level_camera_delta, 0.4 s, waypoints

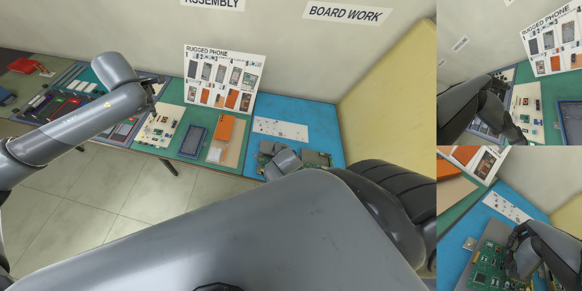R 270 650 292, 1 100 1, 44 -1 90, 3, tips 17 32 107, 25 60 109, 6 43 75, -13 40 67. L -253 408 409, 0 100 0, 34 0 -94, 96, tips 17 13 122, 29 -106 123, 6 -107 125, -18 -107 121. Base. Camera 676, 0 88 48, 100 0 0

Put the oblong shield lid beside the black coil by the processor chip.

R505486511500511500503t500498500i500502500m500500500r500500500 B500500500
